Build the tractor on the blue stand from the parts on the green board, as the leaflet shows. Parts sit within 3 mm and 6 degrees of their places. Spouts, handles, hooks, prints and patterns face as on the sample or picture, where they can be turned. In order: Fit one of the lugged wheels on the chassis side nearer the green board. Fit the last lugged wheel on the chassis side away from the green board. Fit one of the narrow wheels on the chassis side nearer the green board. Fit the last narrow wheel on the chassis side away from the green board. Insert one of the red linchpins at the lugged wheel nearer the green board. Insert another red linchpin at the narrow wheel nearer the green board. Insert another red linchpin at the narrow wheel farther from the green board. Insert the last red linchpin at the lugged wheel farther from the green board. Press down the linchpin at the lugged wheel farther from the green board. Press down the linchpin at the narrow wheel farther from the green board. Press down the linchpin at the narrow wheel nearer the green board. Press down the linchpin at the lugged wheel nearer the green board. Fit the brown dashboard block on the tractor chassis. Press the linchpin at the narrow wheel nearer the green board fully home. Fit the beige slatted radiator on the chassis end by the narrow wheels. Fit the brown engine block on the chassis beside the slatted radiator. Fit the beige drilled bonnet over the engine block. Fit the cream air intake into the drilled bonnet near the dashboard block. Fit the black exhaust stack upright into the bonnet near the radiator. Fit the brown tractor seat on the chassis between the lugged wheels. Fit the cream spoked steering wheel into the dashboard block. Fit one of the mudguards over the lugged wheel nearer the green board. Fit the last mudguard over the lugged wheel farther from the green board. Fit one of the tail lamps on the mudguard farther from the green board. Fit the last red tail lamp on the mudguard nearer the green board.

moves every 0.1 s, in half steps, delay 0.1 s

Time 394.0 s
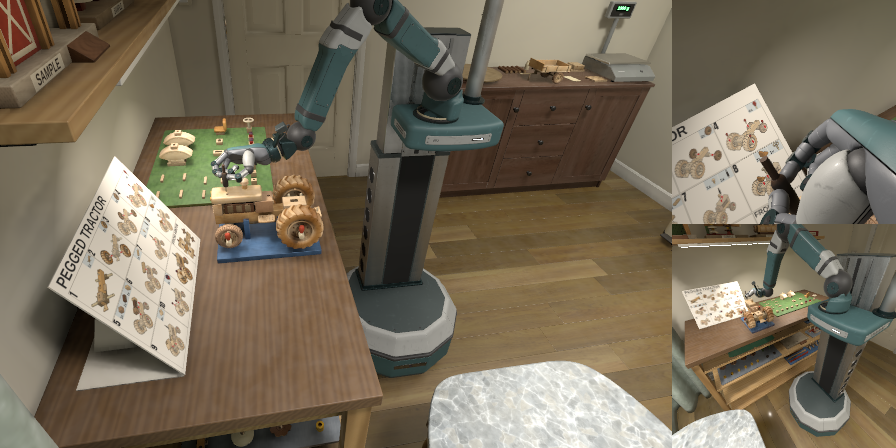C537 R436629468463536415408499540002t518534606i519559608m507544567e522537522

R500516500498500499500
R500516500
R500514500
R500510500
hold
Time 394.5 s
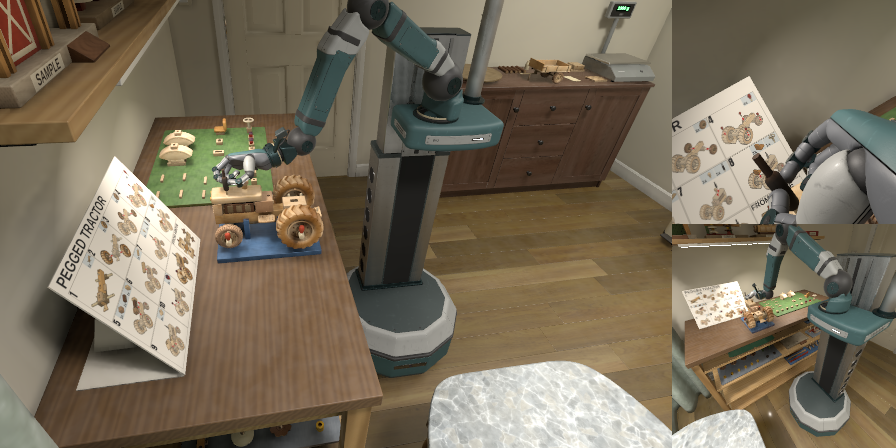C537 R437633467463536414408501540002t518534606i519559608m507544567e520540522

hold
hold
R501500503
R502500505
R502500505500500500500
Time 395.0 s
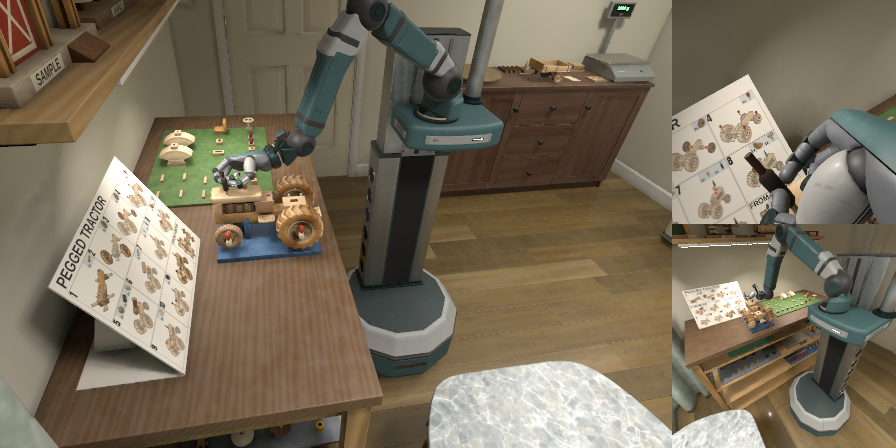C537 R437634468463536414408501540002t518534606i519558608m507544567e520540521

R502500505
hold
R501500503500500500500
hold
hold
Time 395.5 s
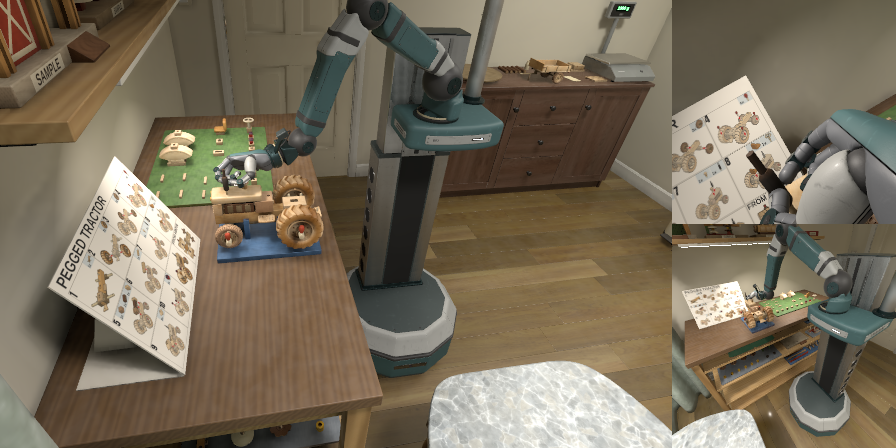C537 R437634469462536415409501541001t518534606i519558608m507544567e520540522

hold
Rt500501500i500499500
Rt500499500i500501500
Rt500496501i500504500
Rt500496500
Rt500498500i499504500m500500503
R500496500m500500505
R500480500m500500505
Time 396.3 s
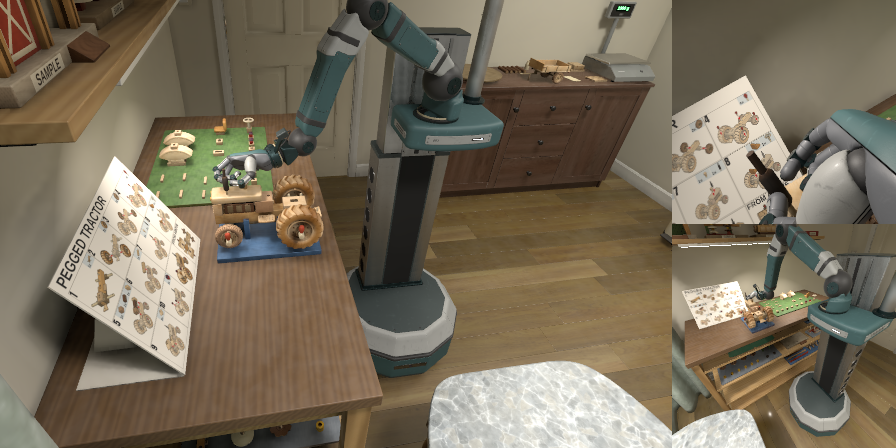C537 R437634469462536415409501541007t518531606i518562608m507543569e520540522

R500462500m500500504
R500450500
R501448498
R498460490
R498474483500498500500
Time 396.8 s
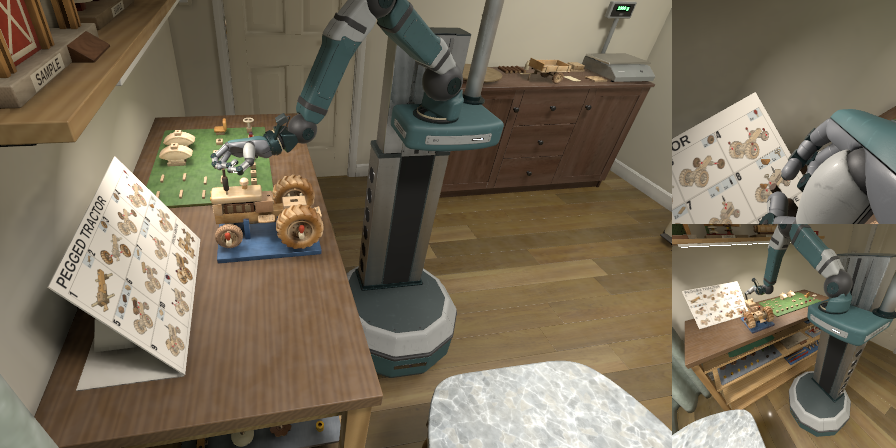C537 R437623469463536414409501540007t518531606i518563608m507543574e525533524

R496488486
R498496495
hold
hold
Rt500505500i501495500
hold
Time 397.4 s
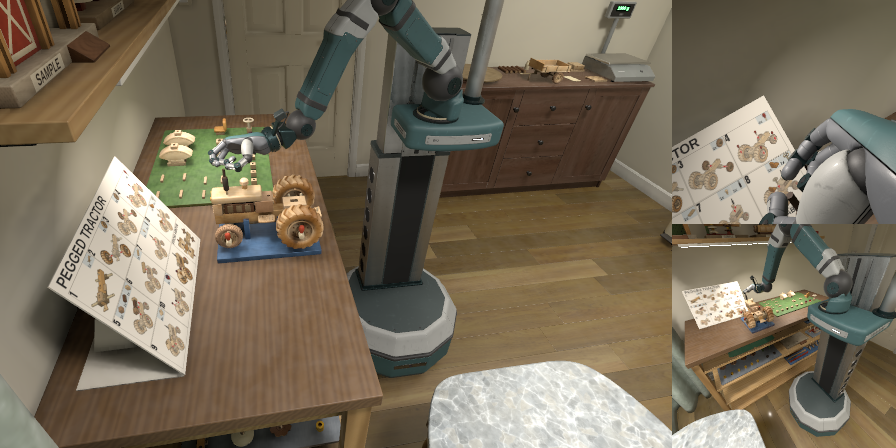C537 R437621466463536414408501540007t518531606i518563608m507543574e526532524

Ri501495500
Ri500495500
Ri500495500
Rt500498500i500495500
Ri500499500
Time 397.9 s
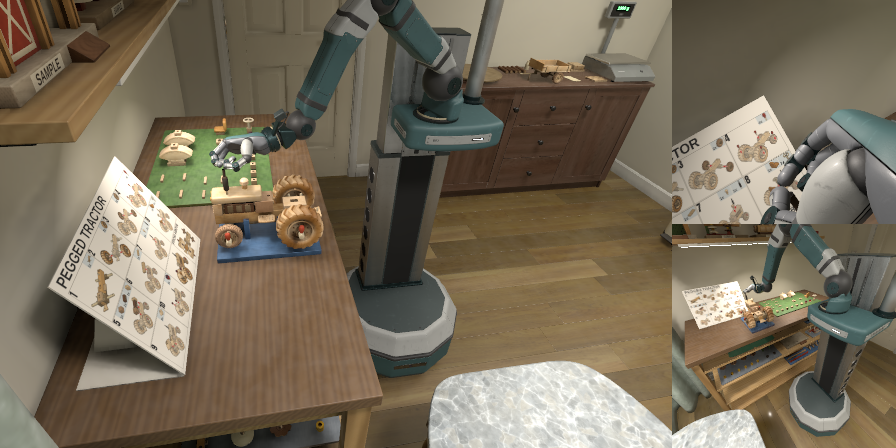C537 R437621466463536414408501540000t518536606i519555608m507543574e526532524

Rt500504497i501495497m500500499
Rt500504500i500497500m499500500
R500502500t500504500
R501504498t500503501i500500501
R501504498t500504501
Rt500504500
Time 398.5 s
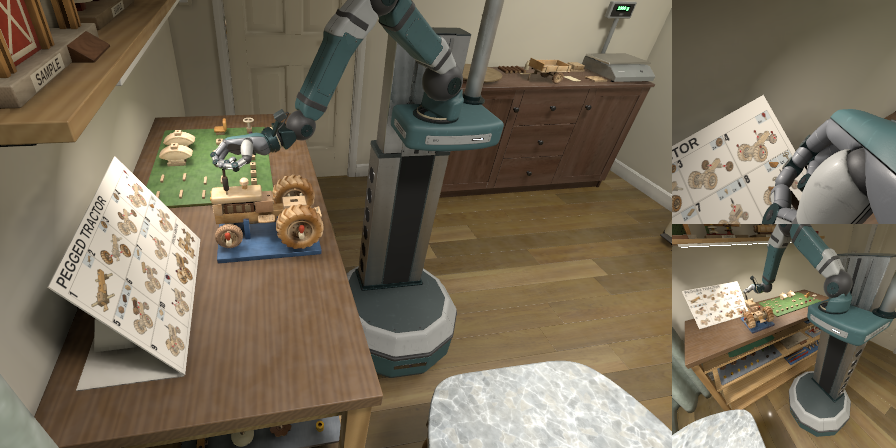C537 R437621466463536414408501540000t518539606i519551608m506543573e526532524

Rt500501498i500497498m500500499
R500500500t500501498m500500497
hold
Rm500500497
R500502500m500500497
R497504501
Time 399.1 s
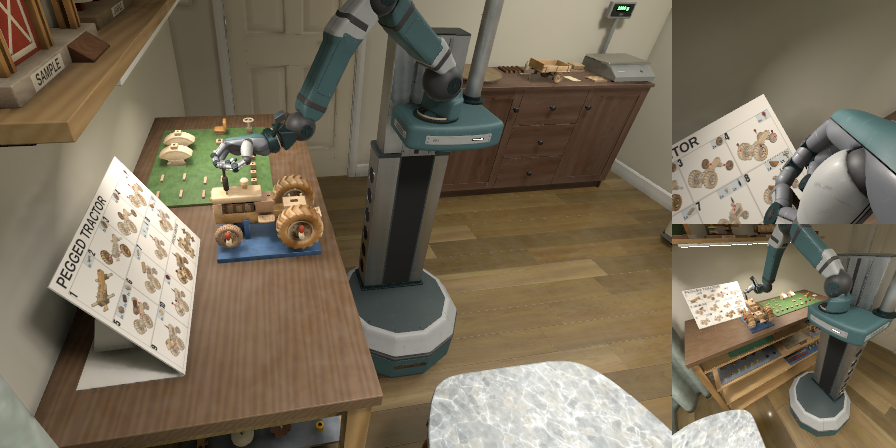C537 R437622466463536414408501539000t517540606i519551608m506543571e526532524

R497508501
R499510502
R501510503i501497499
R501514503t502509495i502491495
R499516502t503517490i504485489m500501499
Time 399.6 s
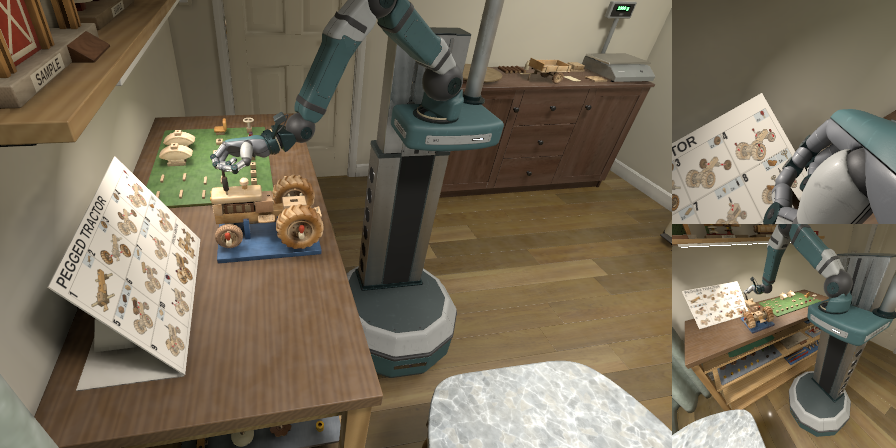C537 R436623467463536414408501540000t517539606i519551607m506543568e525533524

R500514500t503521485i504482485m500500497
R502514501t503521486i504482486
R502514501m500500497
R500514500
R500514500i504482485m500501498
